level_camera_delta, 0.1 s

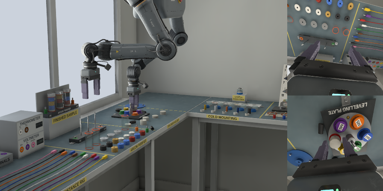R -63 608 2776, 0 100 0, -42 0 -91, 47. L -251 416 2158, 0 100 0, -42 0 -91, 94. Base. Camera 662, 0 19 98, 100 1 0

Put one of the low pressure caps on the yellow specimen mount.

R502472499500499500500 L500500500 B500500500
